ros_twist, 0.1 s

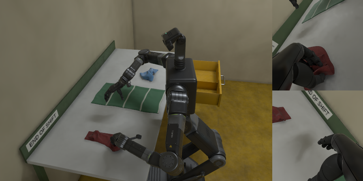R 446 -113 932, 9 3 -100, 95 30 9, 96, tips 15 -12 123, 21 106 124, 4 106 125, -12 106 122, -28 104 102. L 359 222 821, 9 -18 -98, -44 87 -20, 15, tips 15 -30 125, 21 -60 126, 4 -61 126, -12 -60 122, -28 -64 109. Base. Camera 101 1240 1932, 11 -82 -56, -99 -10 -5

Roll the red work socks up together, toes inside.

right_twist: {linear: {x: 0.000, y: 0.000, z: 0.000}, angular: {x: 0.00, y: 0.00, z: 0.00}}
right_gripper: {position: 0.096}
right_thumb: {thumb_x: 0.000, thumb_y: 0.000, thumb_z: 0.000}
right_index: {index_x: 0.000, index_y: 0.000, index_z: 0.000}
right_middle: {middle_x: 0.000, middle_y: 0.000, middle_z: 0.000}
right_ring: {ring_x: 0.000, ring_y: 0.000, ring_z: 0.000}
right_little: {little_x: 0.000, little_y: 0.000, little_z: 0.000}
left_twist: {linear: {x: 0.000, y: 0.000, z: 0.000}, angular: {x: 0.00, y: 0.00, z: 0.00}}
left_gripper: {position: 0.000}
left_thumb: {thumb_x: 0.000, thumb_y: -0.028, thumb_z: 0.003}
left_index: {index_x: 0.000, index_y: 0.025, index_z: -0.003}
left_middle: {middle_x: 0.000, middle_y: 0.015, middle_z: 0.000}
left_ring: {ring_x: 0.000, ring_y: 0.018, ring_z: 0.000}
left_little: {little_x: 0.000, little_y: 0.000, little_z: 0.000}
cmd_vel: {linear: {x: 0.000, y: 0.000}, angular: {z: 0.00}}
